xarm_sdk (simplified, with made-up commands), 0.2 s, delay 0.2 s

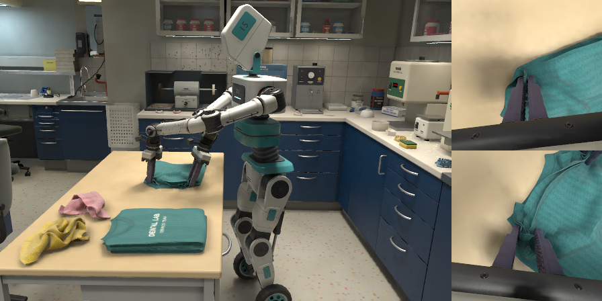R 418 131 822, 35 -2 -94, 12 -99 7, 29. L 603 51 820, 9 -13 -99, -52 -85 7, 6. Base. Camera 742 1799 1442, -28 -92 -26, -96 28 2
right.set_servo_cartesian([417.8, 131.5, 821.7, 175.8, -20.3, 8.4])
right.set_gripper_position(192)
left.set_servo_cartesian([603.1, 51.5, 820.3, 176.2, -8.4, -30.8])
left.set_gripper_position(40)
base.move(0.0, 0.0, 0.0)

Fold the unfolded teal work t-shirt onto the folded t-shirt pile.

right.set_servo_cartesian([419.1, 126.4, 817.0, 176.1, -19.7, 8.4])
right.set_gripper_position(123)
left.set_servo_cartesian([602.2, 50.9, 815.2, 176.1, -8.2, -30.9])
left.set_gripper_position(41)
